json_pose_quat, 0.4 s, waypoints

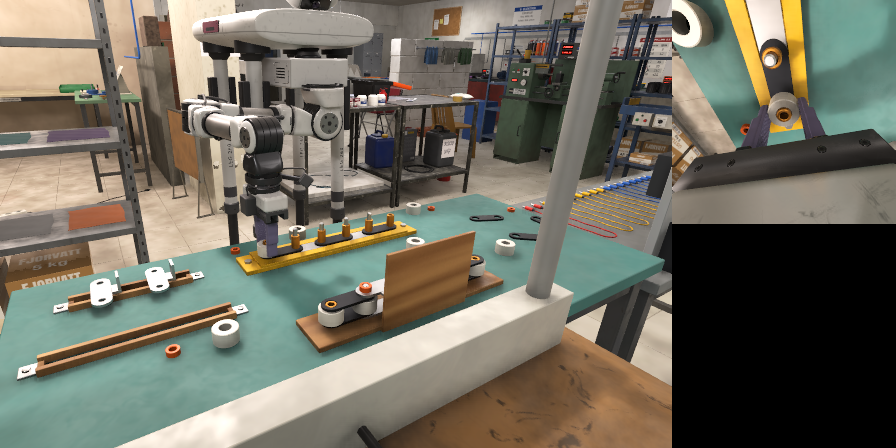R 599 -372 38, 0 -1 -100, 100 -4 0, 38. Base. Camera 1289 -702 399, -75 54 -38, 58 81 2
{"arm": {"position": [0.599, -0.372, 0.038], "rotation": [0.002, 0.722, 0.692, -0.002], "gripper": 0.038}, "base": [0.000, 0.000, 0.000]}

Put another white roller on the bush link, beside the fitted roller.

{"arm": {"gripper": 0.055}}
